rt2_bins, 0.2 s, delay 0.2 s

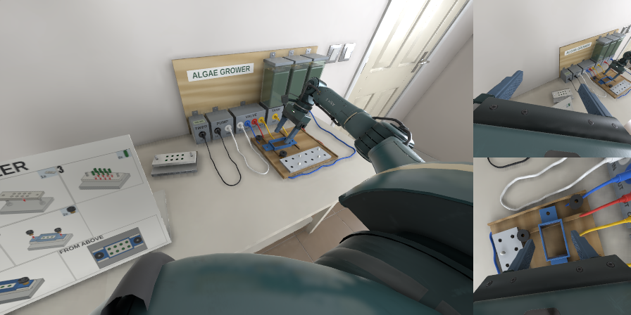R 520 -461 930, 6 44 -90, 99 -13 0, 72. L 413 173 1360, 82 -46 -35, -56 -79 -26, 110. Base. Head -26 43. Camera 103 -37 1328, 65 -32 -69, -44 -90 0

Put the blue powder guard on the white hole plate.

0 128 128 123 128 128 130 97 128 128 128 128 128 128 0 128 128 128 128 128
